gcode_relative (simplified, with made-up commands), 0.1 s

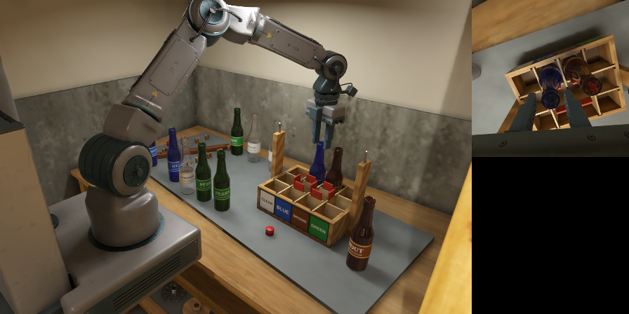R 618 -171 1072, 1 -1 -100, -33 -94 1, 38. Base. Camera -243 -594 1477, 67 59 -44, 66 -75 0

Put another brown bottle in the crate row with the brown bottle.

G91 G1 X-6.7 Y-7.9 Z19.1 A-0.2 B-0.1 C0.1 S41.1
